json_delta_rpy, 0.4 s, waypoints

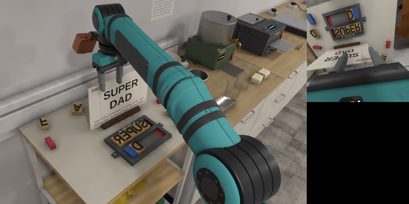R 757 -151 240, -4 0 -100, -8 100 0, 63. Camera 149 295 759, 53 -59 -61, -68 -73 11

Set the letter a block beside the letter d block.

{"arm": {"position": {"x": 76.4, "y": 14.3, "z": 9.5}, "rotation": {"roll": -0.1, "pitch": 1.1, "yaw": -51.5}}}
